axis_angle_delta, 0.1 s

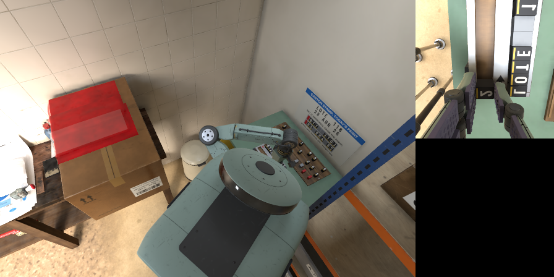R 490 11 131, 0 0 -100, 91 -42 0, 21. Base. Camera -184 -56 1209, 45 35 -82, 62 -79 0

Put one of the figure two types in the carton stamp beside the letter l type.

position: 0.0 0.0 -0.6; rotation: -0.89 -0.24 0.39 0.1; gripper: 1.7
